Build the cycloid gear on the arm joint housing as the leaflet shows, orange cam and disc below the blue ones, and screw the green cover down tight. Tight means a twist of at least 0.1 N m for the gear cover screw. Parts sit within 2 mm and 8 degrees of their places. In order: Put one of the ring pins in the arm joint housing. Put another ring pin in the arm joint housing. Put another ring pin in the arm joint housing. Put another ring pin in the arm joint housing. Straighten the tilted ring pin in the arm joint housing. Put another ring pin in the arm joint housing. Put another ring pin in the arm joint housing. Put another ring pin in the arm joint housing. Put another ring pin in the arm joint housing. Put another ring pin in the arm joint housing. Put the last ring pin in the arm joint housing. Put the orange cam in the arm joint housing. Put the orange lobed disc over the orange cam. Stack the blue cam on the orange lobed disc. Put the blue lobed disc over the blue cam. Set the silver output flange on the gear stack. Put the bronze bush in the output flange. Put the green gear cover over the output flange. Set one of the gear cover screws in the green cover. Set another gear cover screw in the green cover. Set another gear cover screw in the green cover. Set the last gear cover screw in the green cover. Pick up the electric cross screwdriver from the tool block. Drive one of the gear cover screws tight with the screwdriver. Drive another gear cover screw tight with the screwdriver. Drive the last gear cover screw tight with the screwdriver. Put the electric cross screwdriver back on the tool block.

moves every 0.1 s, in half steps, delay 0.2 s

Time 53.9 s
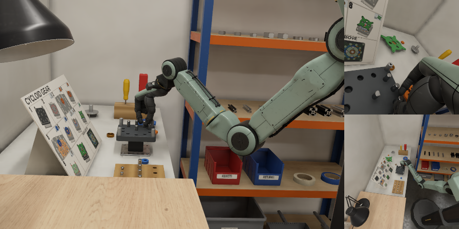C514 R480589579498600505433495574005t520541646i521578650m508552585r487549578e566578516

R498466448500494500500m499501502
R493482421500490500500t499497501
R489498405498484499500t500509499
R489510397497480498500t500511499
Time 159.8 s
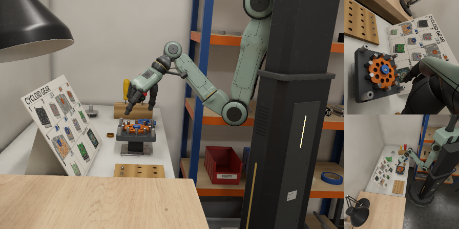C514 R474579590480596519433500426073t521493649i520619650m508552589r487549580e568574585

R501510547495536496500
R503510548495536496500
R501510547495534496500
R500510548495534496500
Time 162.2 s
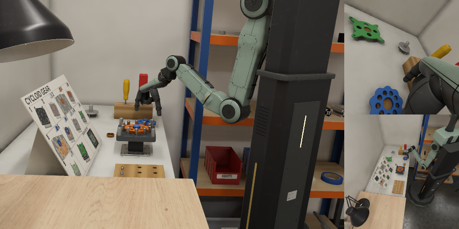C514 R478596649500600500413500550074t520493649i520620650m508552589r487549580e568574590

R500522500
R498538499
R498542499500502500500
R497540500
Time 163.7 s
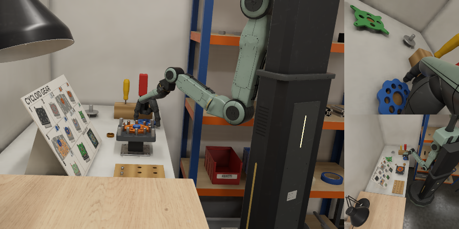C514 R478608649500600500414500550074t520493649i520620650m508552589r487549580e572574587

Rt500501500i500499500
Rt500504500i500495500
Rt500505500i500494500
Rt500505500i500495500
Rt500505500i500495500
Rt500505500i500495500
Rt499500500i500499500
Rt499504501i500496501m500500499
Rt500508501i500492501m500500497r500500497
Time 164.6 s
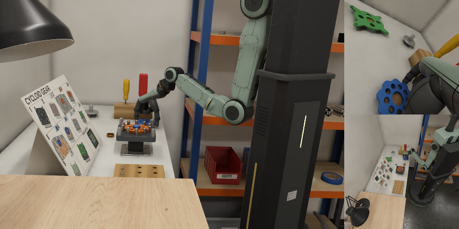C514 R478608649500600500414500550063t520500649i520611650m508552589r487549580e571574587

Rt501512501i501489501m500500496r500500496
Rm500500496
R500490500m500500496r500500497
R500476500m500500496r500500497
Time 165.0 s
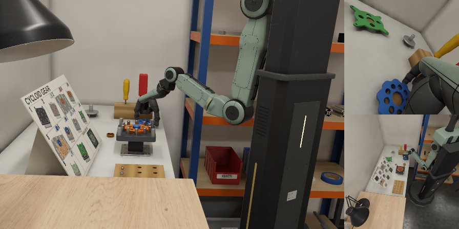C514 R478608649500600500414500550062t520500649i520610650m508552587r487549577e571574587

R501460496m500500496r500500497
R500446487500498500500m500500496r500501497
R499438466500492500500i500489501m500500496r500501497
R499436443500486500500
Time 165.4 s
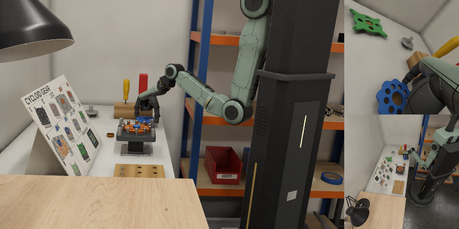C514 R478603649500600500414500551062t520501649i520610650m508552581r487549573e570574588

R497444424500480500500m500501497r500501497
R496454408498476499500
R495466399498474499500
R495474397498474499500m500501499r500501499
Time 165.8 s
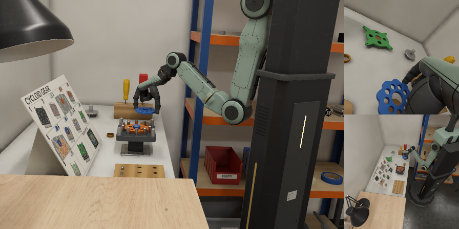C514 R477590637499600501409499542062t520501649i520610650m508553577r487550570e570574587

R496478395498474499500
R496480395497476500500
R496480395497476500500
R496480395498474499500
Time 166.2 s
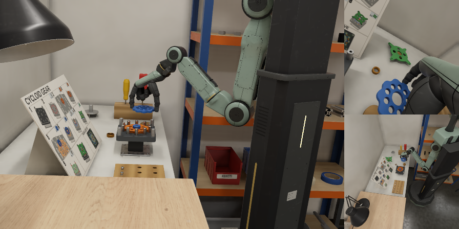C514 R476583615500600502403499523063t520501649i520610650m508554575r487551568e572575584

R496480395498474499500
R496482395496474499500
R495488397496476499500
R495498399497482500500
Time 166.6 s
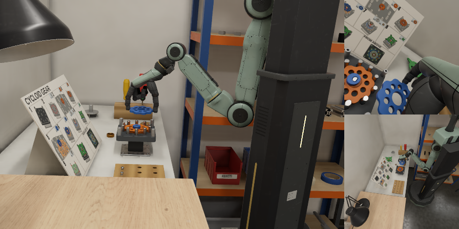C514 R475579592500600502400500505063t520501649i520610650m508554575r487551568e572575583

R496512421497488500500
R497526452
R499524479497498500500
R501512493
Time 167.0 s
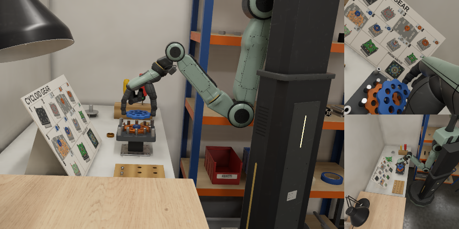C514 R474578571500600501400500491063t520501649i520610650m508554575r487551568e571575581

hold
hold
hold
R497502500498500499500
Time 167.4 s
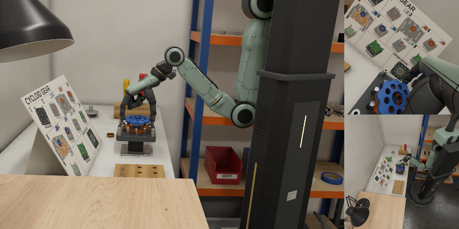C514 R474581568500600500400500490063t520501649i520610650m508554575r487551568e573575581

R496504499
R497508500497500500500
R500514500
R500518500
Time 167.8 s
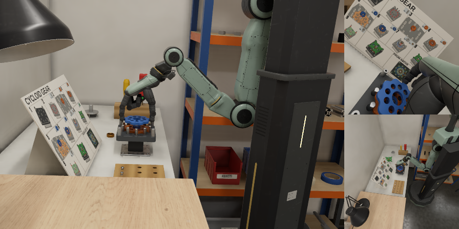C514 R474582568500600499400500490063t520501649i520610650m508554575r487551568e573575581

R500520500
R500522500
R500520500
R500512500
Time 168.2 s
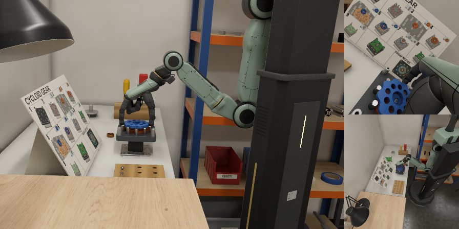C514 R474586568500600498400500490063t520501649i520610650m508554575r487551568e575575582

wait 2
Rt500508501i500492501
Rt500503500i500497500
Rt500499500i500501500
hold
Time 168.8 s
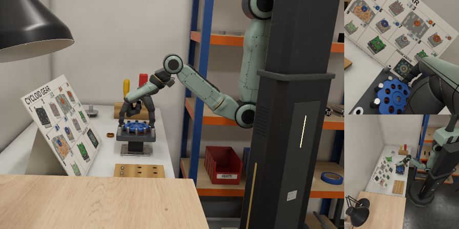C514 R474589568500600498400500490064t520500649i519611650m508554575r487551568e577575582

Rt500499500i500501500
Ri500501500
Rt500497500i500503500
Rt500494500i500505500m500499504r500499503
Rt500494500i500509499m500498508r500498507
Rt500493499i500509499m500498509r500497508
Rt500494499m500499508r500499507
Rm500500506r500499505
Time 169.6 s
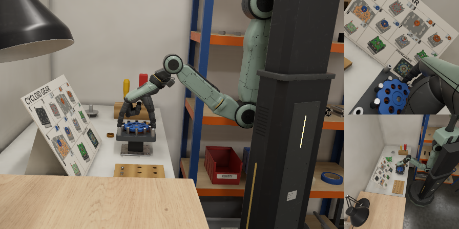C514 R474589568500600498400500490076t520492649i519621649m508552581r487550573e577575582

R500496500t500505501i500499501m500501504r500500504
R500480500t500510501i500496501r500500502
R498462506t500512501i500493501
R486458524501504498500t500511500i500491501m500500501
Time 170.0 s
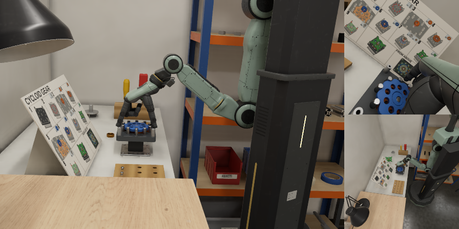C514 R474588568500600498400500490077t520491649i519622649m508552589r487548580e577575582

R471464546501508498500t500510500i500490500
R457482568500512500500t500510500i500490500
R447498583500518500500t500509496i500490499
R444508588501524498500t500510489i500490494
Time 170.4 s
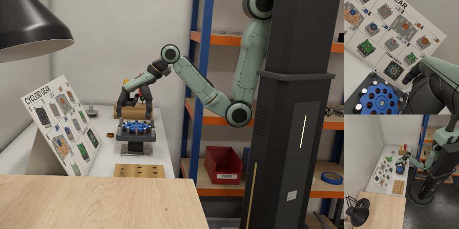C514 R469579575500600499400500494057t520505649i520610650m508553590r487548580e569574582

R444512588503528500500t501510484i500490489
R445514589502530501500i502491485
R445514589502530501500t501506490i502492486
R445514586503530502500t501507495i502491492
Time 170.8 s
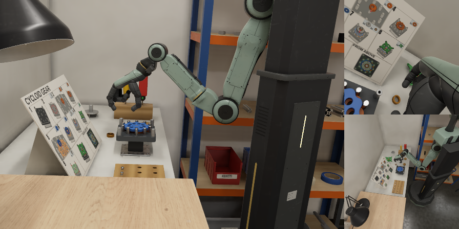C514 R457581595501600498401501513035t521519636i520595641m508553590r487548580e558573585

R445514586503530502500i502491497
R444514588503530502500t500502499i500497499
R444514588503530502500t500504500i500497500
R444514588503530500500t501500500i500498500
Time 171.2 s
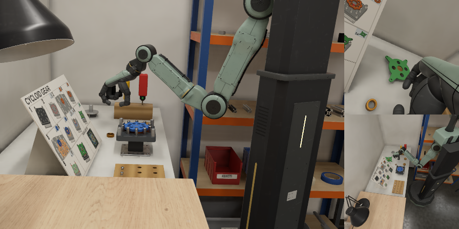C514 R445584615500600498406501535023t522526629i523584631m508553590r487548580e548570589

R445514589503530500500t500502500
R445514589503530502500t500500499
R445514586503530502500t500503499i500497499m500500498r500500499
R445512586502530501500t500501500i500499500m500500499r499500500
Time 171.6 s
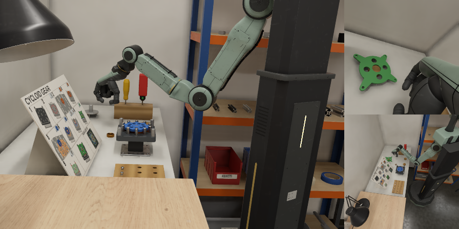C514 R432588635501600499417501555020t522528629i523582630m508553590r487548580e536565596

R445512586502528501500r500499500
R446514585503528502500t500501500i500502500m500500501r500500501
R448514579503526502500i500501500
R453510570503518502500t500501500
